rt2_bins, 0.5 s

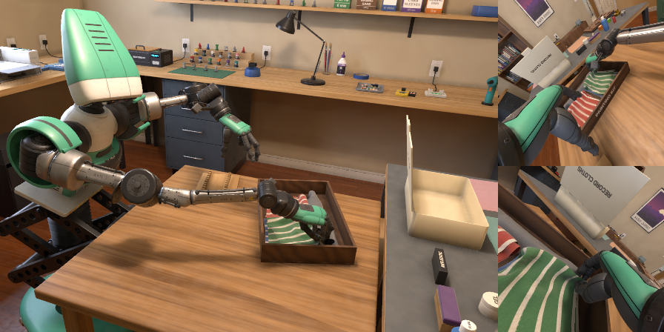R 860 -69 784, 29 11 -95, 90 32 31, 1, tips 16 41 122, 23 57 124, 6 56 124, -10 43 56, -22 42 51. L 574 94 931, 12 -7 -99, -96 25 -14, 96, tips 15 12 123, 24 -104 125, 6 -106 125, -10 -40 66, -21 -39 60. Base. Camera 856 -1016 1425, -20 89 -42, 97 24 4

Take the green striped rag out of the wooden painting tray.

0 125 128 141 126 129 128 255 128 128 128 128 128 128 128 128 128 128 128 128 128 128 128 128 128 128 128 128 128 0 128 128 128 128 128 128 128 128 128 128 128 128 128 128 128 128 128 128
